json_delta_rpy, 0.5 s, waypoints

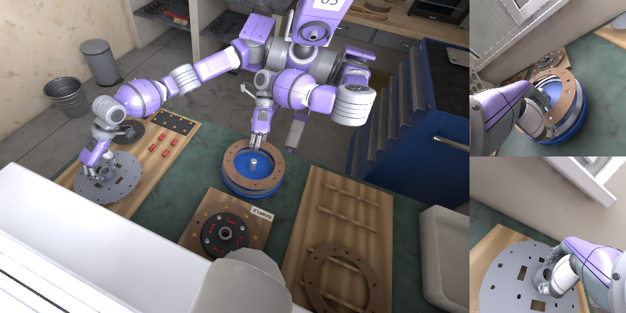R 726 -463 49, 0 0 -100, 96 -28 0, 29, tips 15 24 124, 24 68 125, 7 69 125, -10 43 56. L 396 -52 71, 4 1 -100, -95 -32 -4, 28, tips 15 -25 124, 24 -70 126, 7 -68 125, -10 -43 56. Base. Camera 960 51 730, -57 -17 -80, -39 92 7

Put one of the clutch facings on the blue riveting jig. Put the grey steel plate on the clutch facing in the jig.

{"right": {"position": {"x": 0.1, "y": 0.3, "z": 0.0}, "rotation": {"roll": 0.0, "pitch": 0.0, "yaw": 0.1}, "grip": 0.15, "thumb": {"thumb_x": 1.0, "thumb_y": 19.1, "thumb_z": -5.0}, "index": {"index_x": -0.9, "index_y": -9.8, "index_z": -3.0}, "middle": {"middle_x": -1.1, "middle_y": -8.3, "middle_z": -2.8}, "ring": {"ring_x": 0.0, "ring_y": -0.9, "ring_z": -0.1}}, "left": {"position": {"x": -1.1, "y": -0.9, "z": -2.8}, "rotation": {"roll": 0.1, "pitch": -0.1, "yaw": -0.9}, "grip": 0.15, "thumb": {"thumb_x": 0.4, "thumb_y": -18.9, "thumb_z": -5.0}, "index": {"index_x": -2.2, "index_y": 12.0, "index_z": -3.1}, "middle": {"middle_x": -0.7, "middle_y": 9.5, "middle_z": -3.9}, "ring": {"ring_x": 0.0, "ring_y": 0.9, "ring_z": 0.4}}, "base": {"forward": -0.4, "left": 0.2, "turn_left": 0.0}}
